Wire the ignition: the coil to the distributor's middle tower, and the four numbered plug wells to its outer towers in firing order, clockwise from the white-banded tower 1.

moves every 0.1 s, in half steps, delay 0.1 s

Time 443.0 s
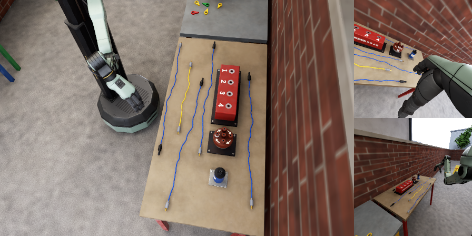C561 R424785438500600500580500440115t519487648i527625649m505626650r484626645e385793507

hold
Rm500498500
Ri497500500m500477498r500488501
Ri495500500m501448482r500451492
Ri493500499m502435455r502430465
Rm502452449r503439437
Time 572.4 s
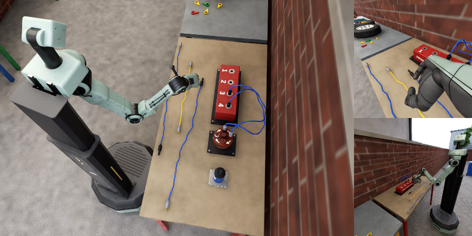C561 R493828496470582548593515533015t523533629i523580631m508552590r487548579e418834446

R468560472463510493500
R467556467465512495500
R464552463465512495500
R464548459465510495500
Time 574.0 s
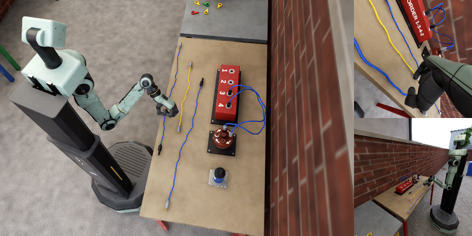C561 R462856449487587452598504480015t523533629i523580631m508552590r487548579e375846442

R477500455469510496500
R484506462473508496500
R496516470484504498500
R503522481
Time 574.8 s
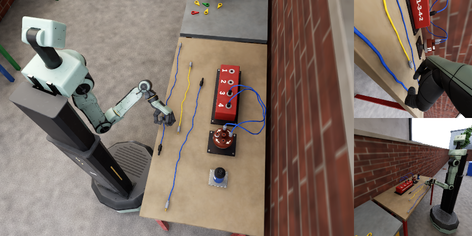C561 R458859437486574434596495474015t523533629i523580631m508552590r487548579e367846437

hold
R526504496500496500500
R551508490500492500500
R559508487500492500500
R559508487500490500500
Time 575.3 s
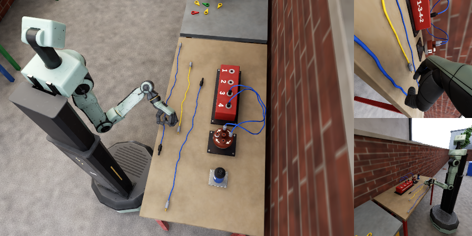C561 R463860436488574434597495477015t523533629i523580631m508552590r487548579e370846439

R559508489500490498500
R557510490500490498500
R545512491
R531514493
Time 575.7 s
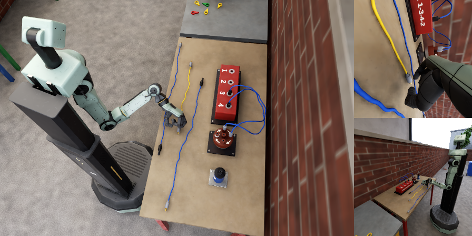C561 R475861434491574433598496482015t523533629i523580631m508552590r487548579e376846442

R516522498
R504528499
R500520500
R500510500
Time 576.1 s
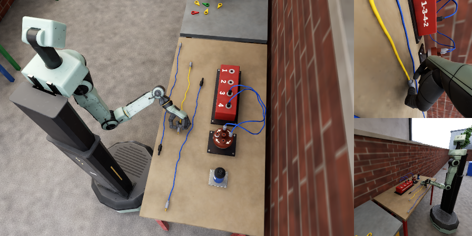C561 R481867433493574433599495484015t523533629i523580631m508552590r487548579e378845442

R500504500
hold
hold
Rt500503500i500496500
Rt500505500i501495500
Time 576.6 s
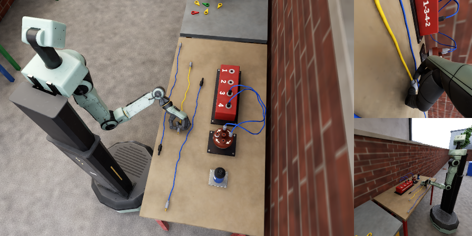C561 R481868433493574433599495484014t522533628i523580631m508552590r487548579e377845442

Ri501495500
Ri500495500
Ri500495500
Rt500501500i500495500
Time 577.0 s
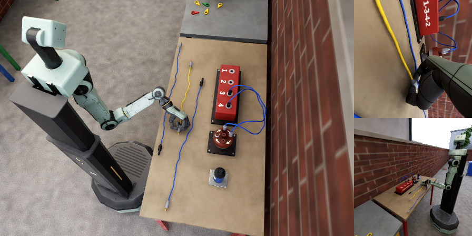C561 R481868433493574433599495484007t522538628i524574631m508552590r487548579e377845442

Rt500497500i500499499
Rt501510495i502489494m500500498r500500498
Rt503523488i505479486m500499496r500500496
Rt504526486i505478485
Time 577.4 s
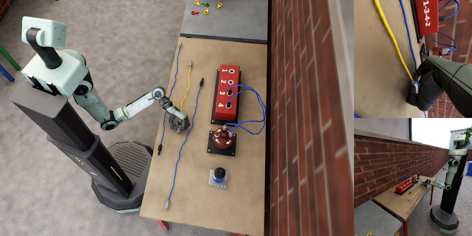C561 R481868433493574433599495484006t522537628i524571630m508552589r487548579e377845442

R500494500t503522489i504479488m500500496r500500496
R500482500t502518492i503483491m500500496r500500497
R498476484t502514494i503486493m500500496r500500497
R492478459t502514493m500500496r500501497
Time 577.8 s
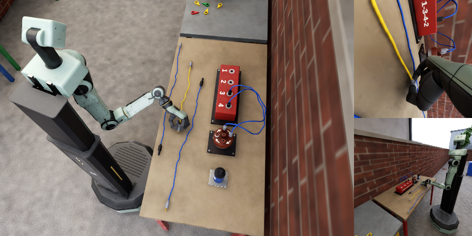C561 R481865432493574433599495484003t522539628i526571631m508552583r487548574e377845442

R488478433502500500500
R487470415504500497500t502515492i500484490m500500496r500501497
R488462405507504493500t503518491i501481488r500501497
R490454406514508488500t504522488i503478486m500501497r500501497
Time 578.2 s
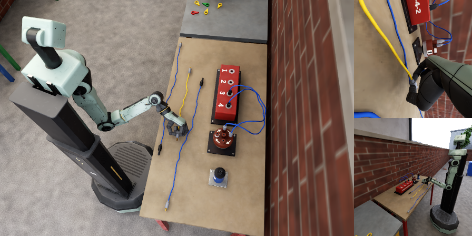C561 R479860417494576435599494484004t522539628i524571631m508552579r487550570e373846440

R496450418520512483500t504525486i506476484r500501498
R500448431523514478500t504528482i506474481m500502499r500502499
R504450445525514478500t504531480i507471479m500502499
R508454458525514480500m500501499
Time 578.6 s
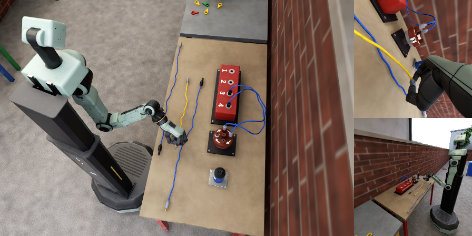C561 R478849400499586449595485473004t523539628i524571631m508553577r487551568e374846440

R511458468525514480500t504533479i507469478
R513460476523514478500t504531480i507470479r500500499
R513462482525514478500t503528483i506473482m500501498r500500498
R516462487525514480500t503523486i505476484m500501497r499501497
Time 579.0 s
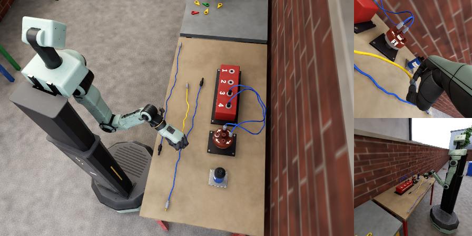C561 R481841394509594466589477460004t523540629i524572631m508554576r487552567e380845438

R519464491525514480500t502520489i504479488
R521466495525514478500t501516492i503483491r500501499
R522470497527514480500m500500501r500500501
R524470500527514480500
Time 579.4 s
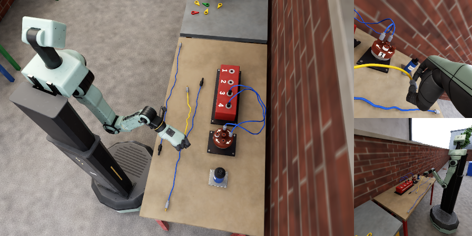C561 R486833393522596484579473446005t522539629i524571632m508555573r486552565e386844435

R527472502525514478500
R527474506525514478500t503516491m500499502
R529474508527514480500
R532476509527514480500
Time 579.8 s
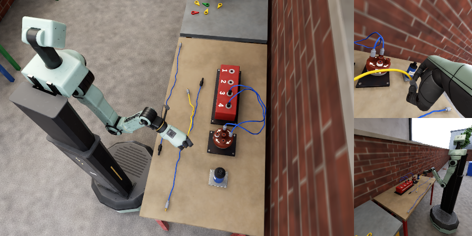C561 R492827395536593500569474432005t522539629i524571632m508554575r486553566e391844433

R534478509525514478500
R536482513525514478500
R541484514527514478500
R545484518527512478500
